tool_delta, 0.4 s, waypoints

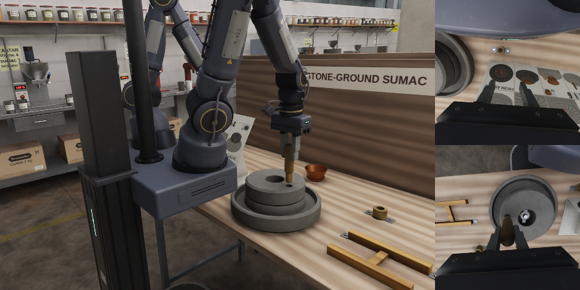R 199 307 884, 0 100 0, -62 0 78, 26. L -25 329 1159, 0 100 0, -62 0 79, 52. Base. Camera 521, -1 29 96, 100 4 0

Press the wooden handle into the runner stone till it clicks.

R499499520500500500474 L500500500
